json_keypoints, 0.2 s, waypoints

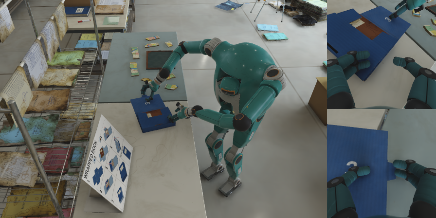R 421 -496 8, 59 -27 -76, -26 -96 13, 48, tips 0 -32 129, 12 31 130, -12 35 132. L 410 -188 52, 12 -81 -57, -95 -25 15, 47, tips 0 33 129, 12 -31 130, -12 -31 130. Base. Camera 1323 889 1277, -47 -61 -64, -79 62 -1
{"right": {"points": [350.5, -464.0, 100.1, 429.9, -463.7, 4.0, 412.0, -528.3, 12.7], "thumb": [0.0, -31.7, 129.0], "index": [11.5, 30.8, 130.5], "middle": [-11.5, 35.3, 131.8]}, "left": {"points": [395.2, -90.4, 120.9, 378.3, -196.2, 57.3, 442.0, -179.2, 47.2], "thumb": [0.0, 32.5, 129.5], "index": [11.5, -31.3, 130.4], "middle": [-11.5, -31.2, 130.5]}, "base": [0.0, 0.0, 0.000]}

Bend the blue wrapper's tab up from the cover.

{"right": {"points": [350.1, -460.0, 101.0, 427.0, -460.8, 3.3, 414.4, -523.1, 15.4], "thumb": [0.0, -31.9, 129.2], "index": [11.5, 31.4, 130.5], "middle": [-11.5, 28.3, 130.8]}, "left": {"points": [397.1, -90.1, 115.0, 377.5, -196.5, 51.8, 445.6, -178.0, 40.1], "thumb": [0.0, 32.5, 130.1], "index": [11.5, -31.5, 130.5], "middle": [-11.5, -40.7, 133.6]}}
